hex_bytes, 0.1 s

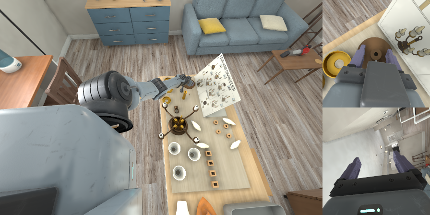R 452 240 -420, 98 -18 3, 16 95 26, 94. L 258 884 702, 44 74 51, 75 0 -66, 62. Base. Head 85 63. Camera 1722, 0 89 45, 100 0 0

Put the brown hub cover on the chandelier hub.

800800800800800800000800800800800800800C34800800800800800
